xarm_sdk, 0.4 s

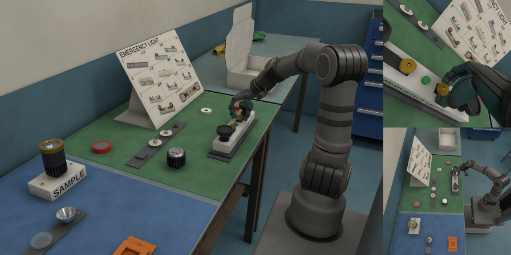R 368 -270 841, 0 0 -100, 98 -18 0, 31, tips 12 18 104, 20 61 105, 6 61 105. Base. Camera 59 757 1357, 38 -80 -47, -90 -44 1
arm.set_servo_cartesian([368.4, -270.1, 840.9, 179.9, 0.0, 79.7])
arm.set_gripper_position(322)
arm.move_thumb(11.8, 17.8, 104.1)
arm.move_index(19.9, 61.1, 105.2)
arm.move_middle(5.6, 60.7, 105.2)
base.move(0.0, 0.0, 0.0)

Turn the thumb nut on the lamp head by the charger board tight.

arm.set_servo_cartesian([368.0, -271.2, 838.9, 179.9, 0.0, 104.9])
arm.set_gripper_position(176)
arm.move_thumb(12.4, 24.8, 104.1)
arm.move_index(19.8, 54.0, 105.3)
arm.move_middle(5.6, 54.4, 105.2)
base.move(0.2, 0.0, 0.0)
